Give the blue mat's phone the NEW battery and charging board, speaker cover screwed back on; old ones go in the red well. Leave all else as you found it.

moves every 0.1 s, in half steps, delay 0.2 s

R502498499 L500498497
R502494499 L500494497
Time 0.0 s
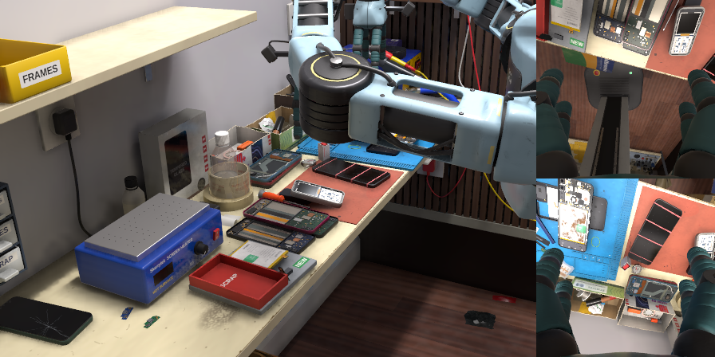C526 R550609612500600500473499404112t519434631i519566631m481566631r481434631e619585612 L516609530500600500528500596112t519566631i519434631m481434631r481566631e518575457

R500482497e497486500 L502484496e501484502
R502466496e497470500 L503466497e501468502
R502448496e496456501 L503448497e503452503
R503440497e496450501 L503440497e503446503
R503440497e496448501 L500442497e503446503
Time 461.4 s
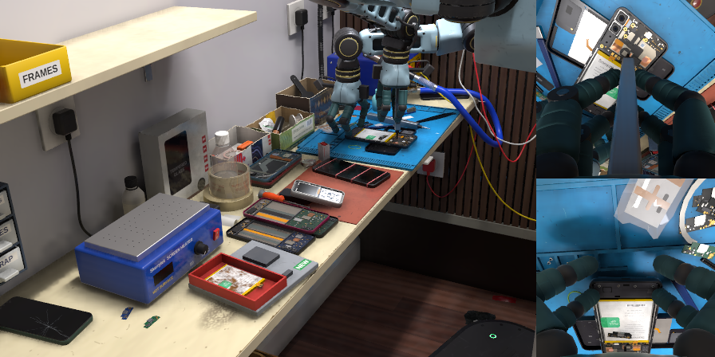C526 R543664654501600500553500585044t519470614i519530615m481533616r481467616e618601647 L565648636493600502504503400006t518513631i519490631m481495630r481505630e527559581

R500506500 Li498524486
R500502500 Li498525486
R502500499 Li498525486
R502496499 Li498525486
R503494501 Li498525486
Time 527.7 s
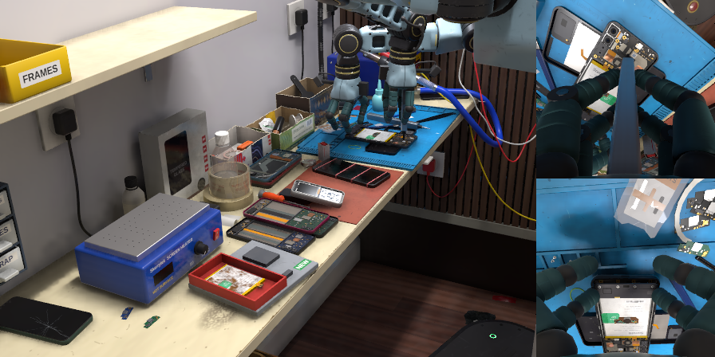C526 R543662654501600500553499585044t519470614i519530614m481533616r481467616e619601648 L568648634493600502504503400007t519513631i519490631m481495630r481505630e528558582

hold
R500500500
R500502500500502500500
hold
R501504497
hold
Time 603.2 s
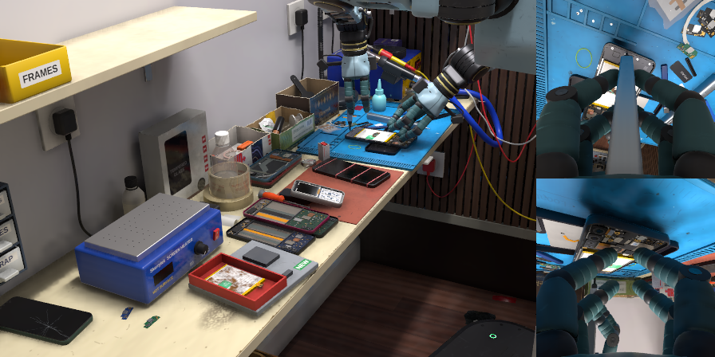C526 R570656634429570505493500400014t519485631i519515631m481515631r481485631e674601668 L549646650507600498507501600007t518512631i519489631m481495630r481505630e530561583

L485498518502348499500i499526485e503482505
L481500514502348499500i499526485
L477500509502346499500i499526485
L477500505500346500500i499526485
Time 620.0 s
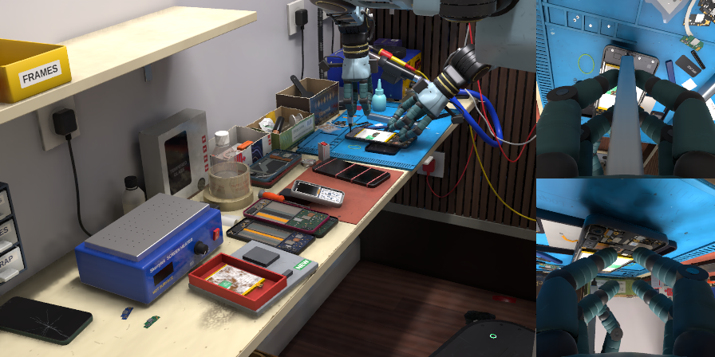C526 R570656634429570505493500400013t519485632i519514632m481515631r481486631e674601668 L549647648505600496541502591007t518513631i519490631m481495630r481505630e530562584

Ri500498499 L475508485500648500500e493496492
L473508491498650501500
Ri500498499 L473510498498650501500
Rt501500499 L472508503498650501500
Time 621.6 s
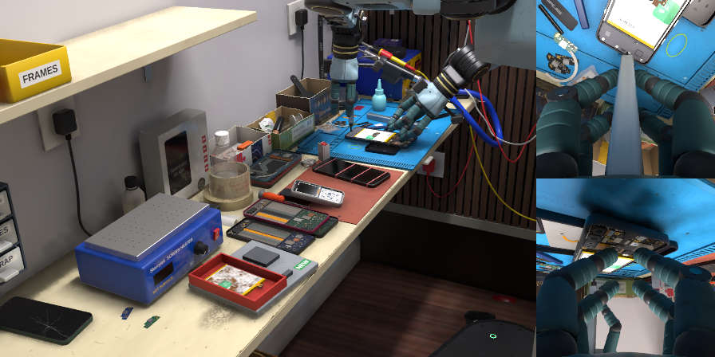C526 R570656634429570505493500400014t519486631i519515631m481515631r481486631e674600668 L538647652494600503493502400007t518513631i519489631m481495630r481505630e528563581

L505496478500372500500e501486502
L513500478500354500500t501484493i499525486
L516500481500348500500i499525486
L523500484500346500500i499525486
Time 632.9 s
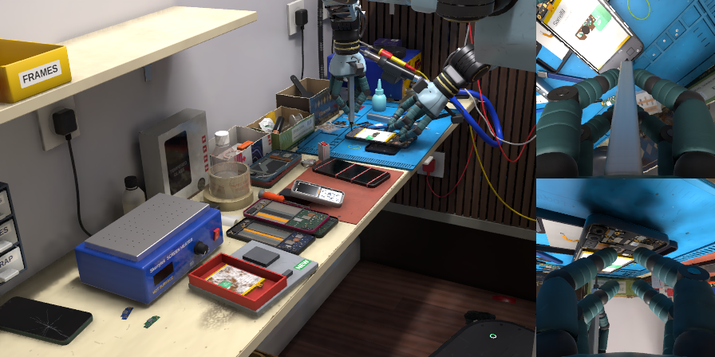C526 R570656634429570505493500400014t519485631i519515632m481515631r481486631e674601668 L543646655503600499405502468007t519512631i519489631m481495630r481505630e533558587

L498514497
Rt501500500 L501516497
L501514497
hold
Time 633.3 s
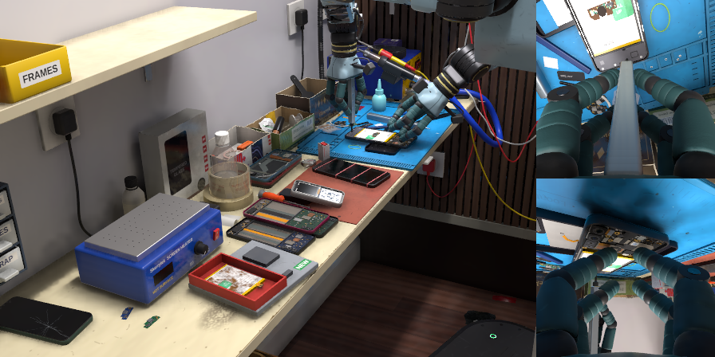C526 R570656634429570505493500400014t519485631i519515631m481515631r481486631e674601668 L542648654503600500423502437007t519512631i519489631m481495630r481505630e533557586

hold
hold
L502500499
Rt500500501 L500492500
Ri500502500
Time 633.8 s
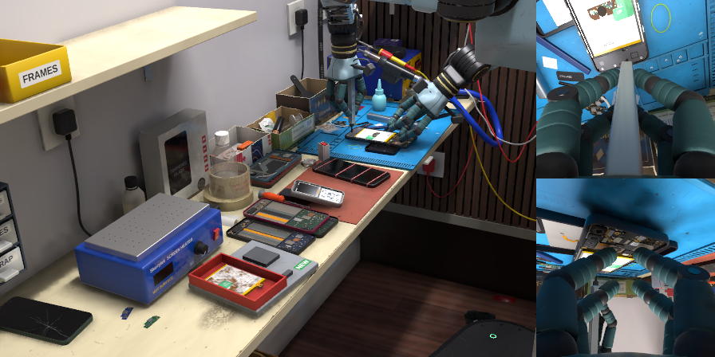C526 R570656634429570505493500400014t519485631i519515631m481515631r481486631e674601668 L542648654503600500423502436007t519512631i519489631m481495630r481505630e533557586

L497492499501500502500
Rt500499500 L497498499
L497504499
Rt501499500i500501501 L499512498t499486494i501527484
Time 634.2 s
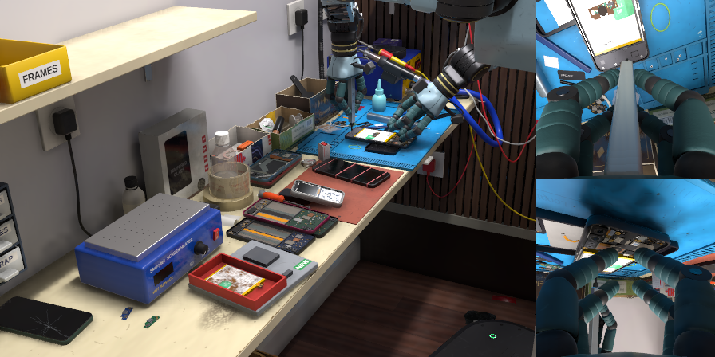C526 R570656634429570505493500400014t518486631i519516631m481515631r481486631e674601668 L542647654502600500423502437007t519512631i519489631m481495630r481505630e533556586

L499514498
L501512497
hold
hold
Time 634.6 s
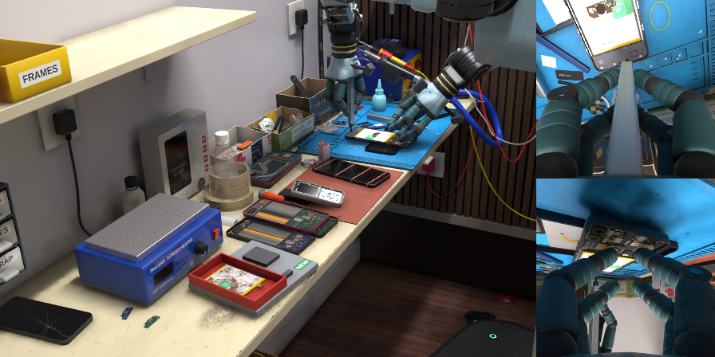C526 R570657634429570505493500400014t518485631i519515631m481515631r481486631e674601668 L542648654502600501423502436007t519512631i519489631m481495630r481505630e533557586

L501510502500524500500
Rt501499501i500501502 L505510504500552500500
L512510504501590502500
L516510504501618502500
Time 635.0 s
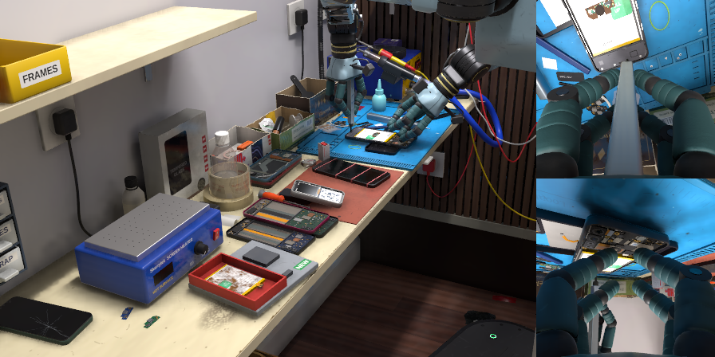C526 R570656634429570505493500400014t518485631i519515631m481515631r481486631e674601668 L542648654503600500419502441007t518512631i519490631m481495630r481505630e533557586

L520510502501638502500
L520510497501646502500
Ri500502501 L519510493501648502500
Rt502500500 L517512490500648500500
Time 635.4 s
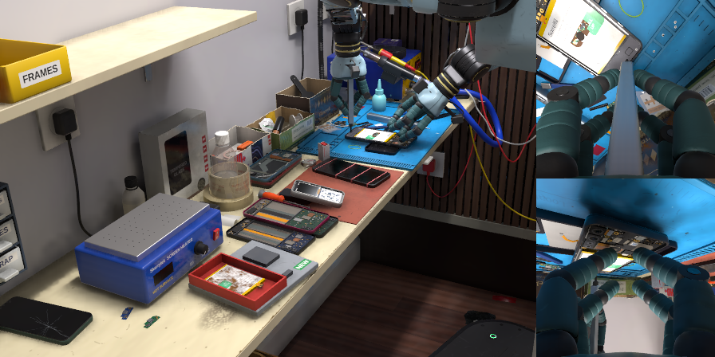C526 R570656634429570505493500400014t518485632i519515631m481515631r481486631e674601668 L545648655502600499400502502007t518512631i519489631m481495630r481505630e534560587

L516512483500650500500
L512512481500650500500
Ri500502501 L510510478500650500500
Rt501499500 L505510478500648500500
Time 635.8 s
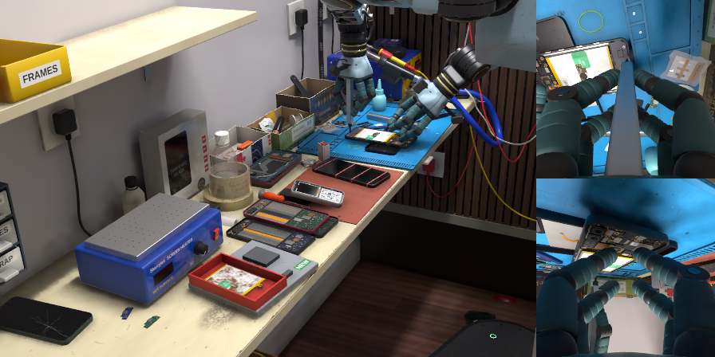C526 R570656634429570505493500400014t519485631i519515631m481515631r481486631e674601668 L548648653500600498435502576007t518512631i519489631m481495630r481505630e534561587

L500510477500648500500e483494484
L495508477499650498500
L489510478499650498500
Rt501500500 L486510481499650498500
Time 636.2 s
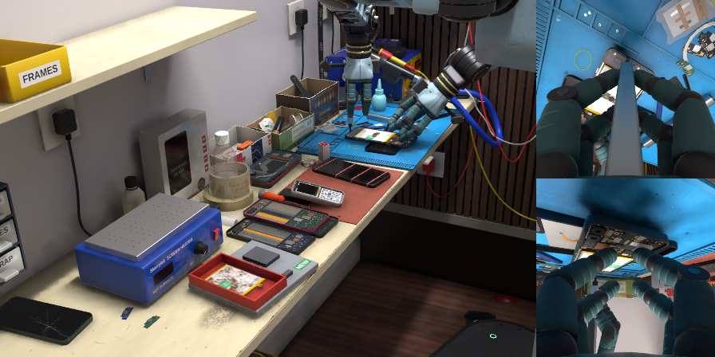C526 R570656634429570505493500400014t519485631i519515631m481515631r481486631e674601668 L548648649498600499514502599007t518512631i519489631m481495630r481505630e532560585

L483510484500650500500
Ri500503501 L480510486500650500500
L479508492498648501500
L477508497497648499500
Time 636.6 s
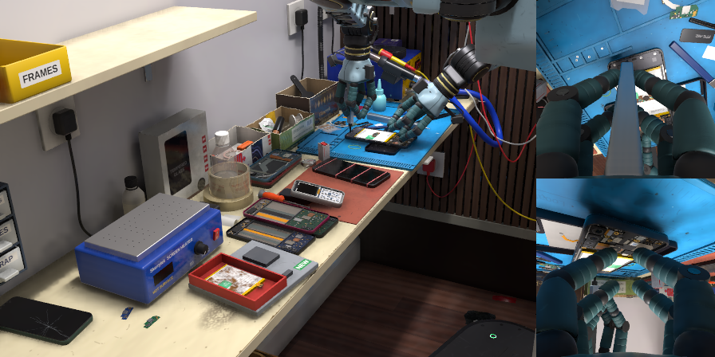C526 R570656634429570505493500400014t519485631i519515631m481515631r481486631e674600668 L546648646497600501584502555007t518513631i519490631m481495630r481505630e528560582

L478510502497648499500
L478510506497650499500
L482510509498650501500
L484508512498650501500
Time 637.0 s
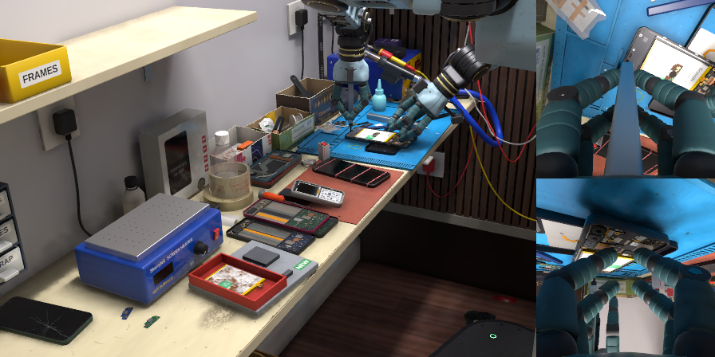C526 R570656634429570505493500400014t519485631i519515631m481515631r481486631e674600668 L542648647498600502597502474007t518513631i519490631m481495630r481505630e526561579

L485508514498648501500
L490508515498644501500
L494510513498626501500
L497508511498600501500e512506512
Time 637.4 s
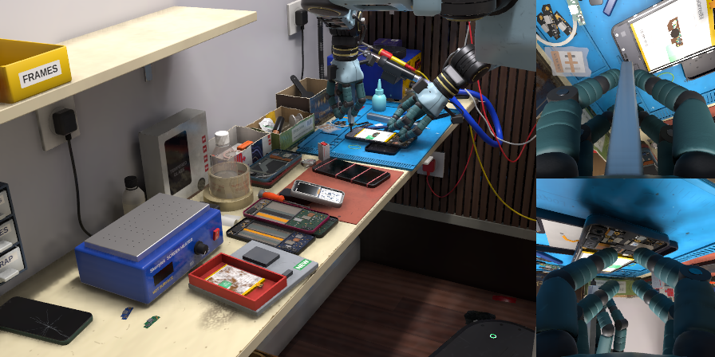C526 R570656634429570505493500400014t519485631i519515631m481515631r481486631e674600668 L540648649500600503545503411007t518513631i519490631m481495630r481505630e526563579

L499502505498562501500
L501496502498528501500
Ri500502502 L500492496498488501500
L501490490500452500500
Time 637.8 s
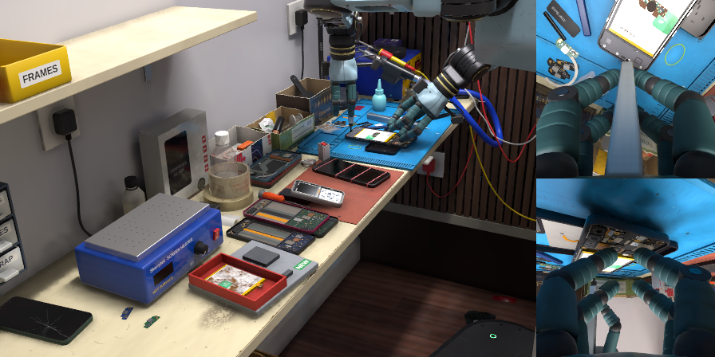C526 R570656634429570505493500400014t519485631i519515631m481515631r481486631e674601668 L539648652501600502493503400007t518513631i519490631m481495630r481505630e527564580

Rt501499501 L501490486500410500500
L503494482500378500500
L509498480500358500500
L515500482500350500500
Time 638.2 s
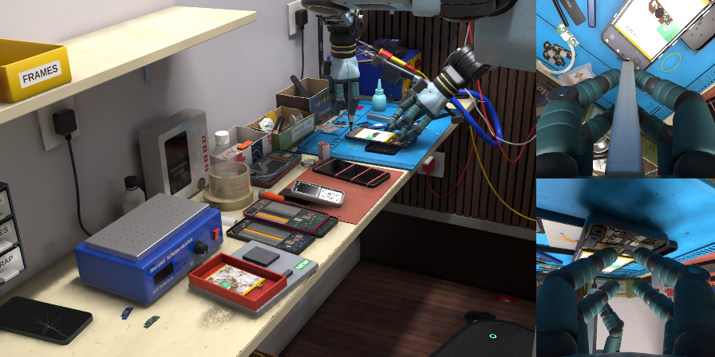C526 R570656634429570505493500400014t519485631i519515631m481515631r481486631e674601668 L539646650500600502524502403007t518513631i519490631m481495630r481505630e526562580

L517500485500348500500e501488502
L519500489500348500500e505486504
L521500492502348499500e507488512
L521500496502346499500
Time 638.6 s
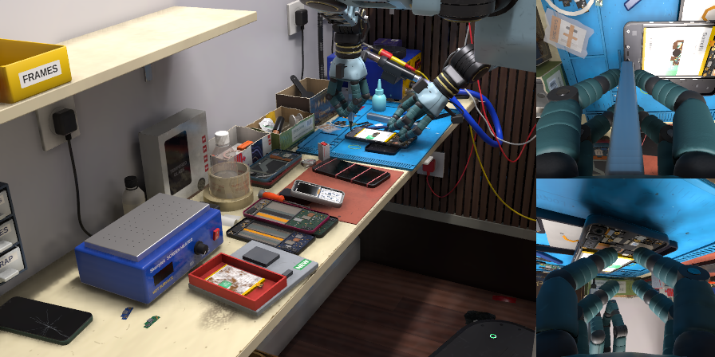C526 R570656634429570505493500400014t519485631i519515631m481515631r481486631e674601668 L541646647498600502589503454007t518513631i519490631m481495630r481505630e526560579

L523500503500346500500
Ri500503501 L521500508500346500500
L519500512500348500500
L514500515500348500500
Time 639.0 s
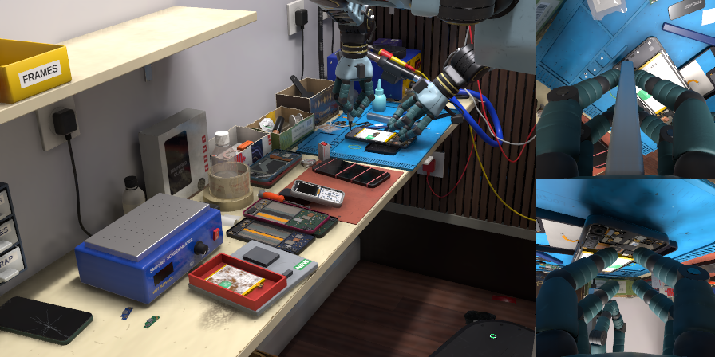C526 R570656634429570505493500400014t519485631i519515631m481515631r481486631e674601668 L545646646498600500592502539007t518513631i519490631m481495630r481505630e527558581

L510500517502348499500
L505502520500346500500e522502521
L501502521500346500500e522496517
Ri500502501 L498500520501346502500e518498515
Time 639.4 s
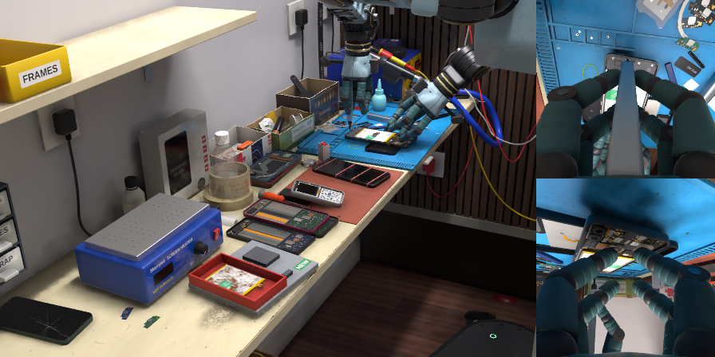C526 R570656634429570505493500400014t519485631i519515631m481515631r481486631e674601668 L548646649498600498530502596007t518513631i519490631m481495630r481505630e530559584

L495500519501348502500e516498511
L492500517501348502500
L483498515502348499500
Rt500498500 L479498512502346499500
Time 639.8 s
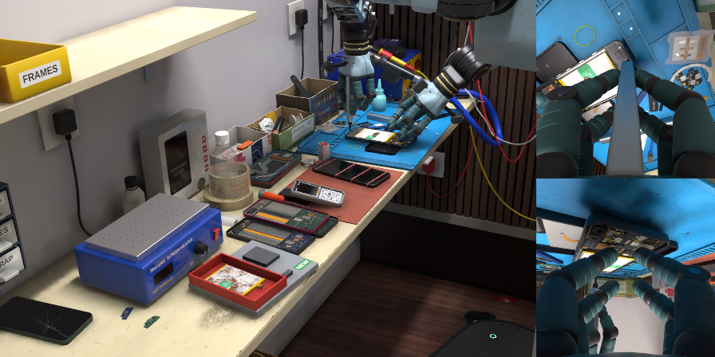C526 R570656634429570505493500400014t519486631i519515631m481515631r481486631e674600668 L548647653500600498445502583007t518513631i519490631m481495630r481505630e533559586

L476498507502346499500
L476498503500346500500
Ri500502501 L477500497500348500500
L480500494500356500500
